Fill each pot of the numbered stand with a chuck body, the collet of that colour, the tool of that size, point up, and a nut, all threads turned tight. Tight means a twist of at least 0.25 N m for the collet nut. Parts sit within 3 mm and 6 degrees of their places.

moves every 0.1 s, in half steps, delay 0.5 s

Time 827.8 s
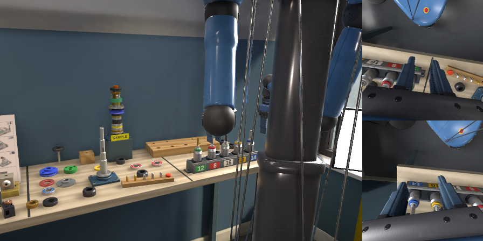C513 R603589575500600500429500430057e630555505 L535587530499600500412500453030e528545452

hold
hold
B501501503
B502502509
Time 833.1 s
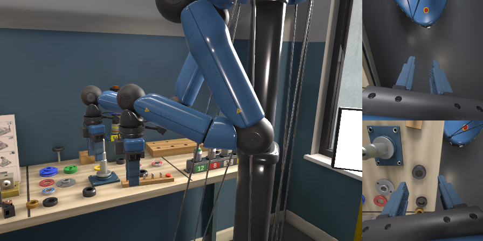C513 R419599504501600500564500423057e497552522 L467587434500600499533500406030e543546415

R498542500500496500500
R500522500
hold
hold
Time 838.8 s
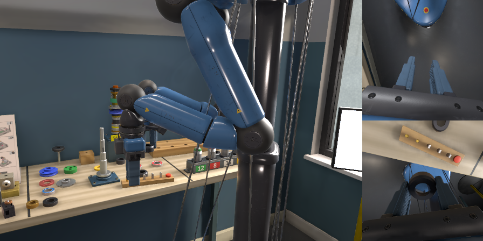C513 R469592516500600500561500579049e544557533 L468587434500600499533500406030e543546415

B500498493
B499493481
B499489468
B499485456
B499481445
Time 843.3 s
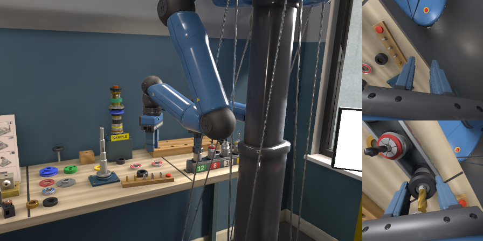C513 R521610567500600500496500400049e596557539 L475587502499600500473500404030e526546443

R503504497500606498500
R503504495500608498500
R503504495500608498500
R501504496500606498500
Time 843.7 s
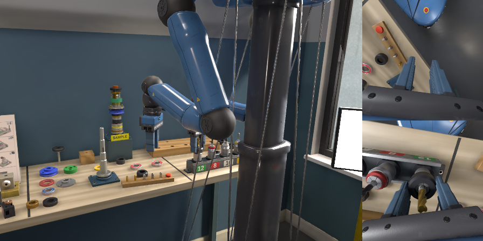C513 R521610568500600500425500434049e596557539 L475587502499600500473500404030e526546443

R501504496500606500500
R501504496500608500500
R501504496500608498500
R501504498500604500510
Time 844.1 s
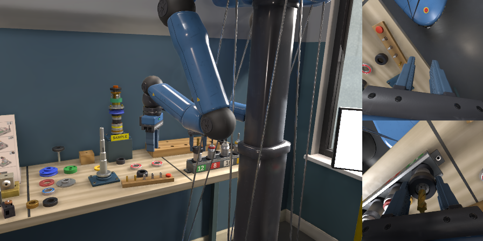C513 R521610568500600500400500508049e596557539 L475587502499600500473500404030e526546443

R500504498500594500508
R500504498500578498500
R500504498500546500500
R500502500500516500500
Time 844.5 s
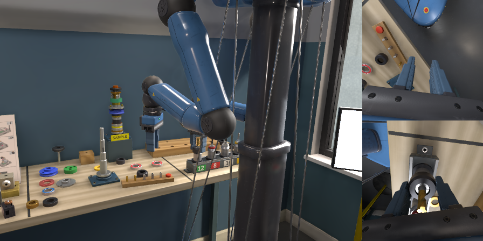C513 R521610568500600500437499577049e596557539 L475587502499600500473499404030e526546443

hold
hold
hold
hold
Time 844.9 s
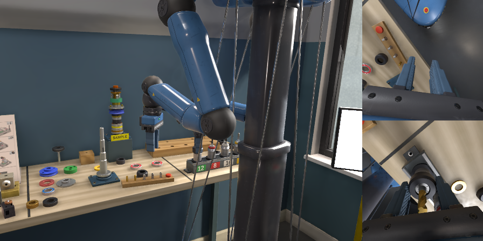C513 R521611567500600500501500600057e596557539 L475587502499600500473500404030e526546443

R500500500500454500500
R500500500500408500500
R500500498500392500500
R500498500500390500500
R500498500498390500500
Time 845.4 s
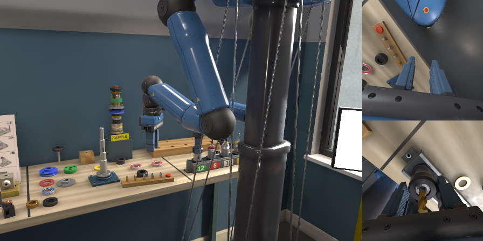C513 R521611567500600500508500600057e596557539 L475587502499600500473500404030e526546443

R500500500498392500500
R500500500500390500500
R500500500500390500500
R500500500500392500500
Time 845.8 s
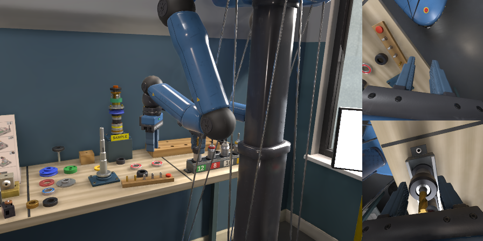C513 R521611567500600500446500584057e596557539 L475587502499600500473500404030e526546443

R500500500500392500500
R500500500500390500500
R500500500500390500500
R500500500500392500500
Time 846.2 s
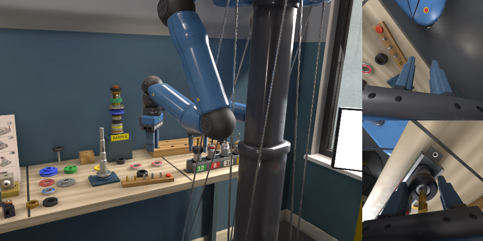C513 R521611567500600500401500516057e596557539 L475587502499600500473500404030e526546443

R500500500500392500500
R500500500500390500500
R500500500500390500500
R500500500500390500500
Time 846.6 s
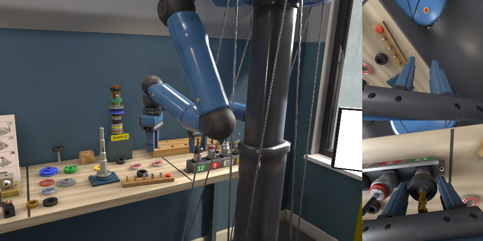C513 R521611567500600500422500438057e596557539 L475587502499600500473500404030e526546443

R500498500500390500500
R500498500500392500500
R500500500500392500500
R500500500500390500500
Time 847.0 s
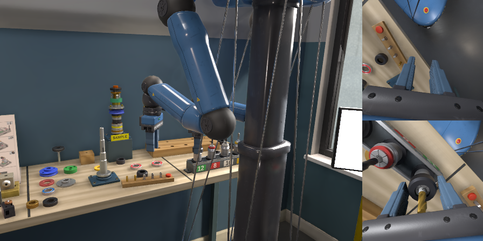C513 R521611567500600500493500400057e596557539 L475587502499600500473500404030e526546443

R500500500500390500500
R500500500500392500500
R502500500500390500500
R502500500500390500500
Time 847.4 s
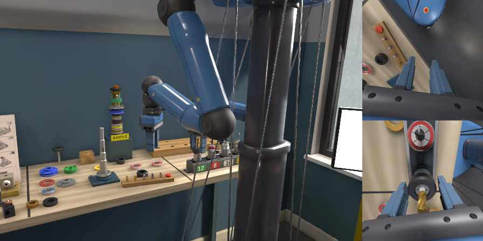C513 R521611567500600500569500428057e596557539 L475587502499600500473500404030e526546443

R500500500500394500460
R500500500500406500460
R500498500500422500460
R500498500500456500500
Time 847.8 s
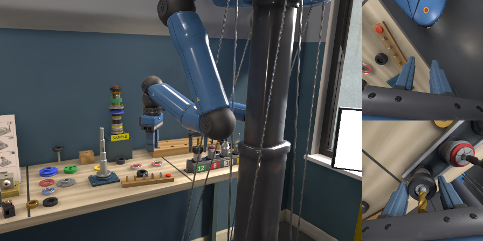C513 R521611567500600500600500503057e596557539 L475587502499600500473500404030e526546443

R500500500500486500500
R500500500500498500490
R500500500500500500490
R500500500500500500490
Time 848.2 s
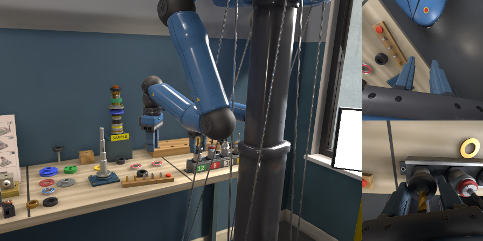C513 R521611567500600500571500570057e596557539 L475587502499600500473500404030e526546443

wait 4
R500500500500546500500
R500500500500592500500
R500500500500608500500
R500500500500610500500
R500500500500610500500
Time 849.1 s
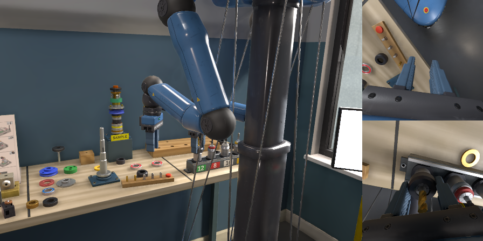C513 R521611567500600500561500579049e596557539 L475587502499600500473500404030e526546443

R502500501500610500500
R502500501502610500500
R502500500502610500500
R502500500500610500500
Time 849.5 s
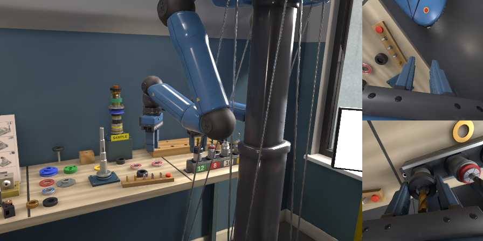C513 R521611567500600500597500525049e596557539 L475587502499600500473500404030e526546443

R502500500500610500500
R504500499500610498500
R504500499500608498500
R504500499500608498500
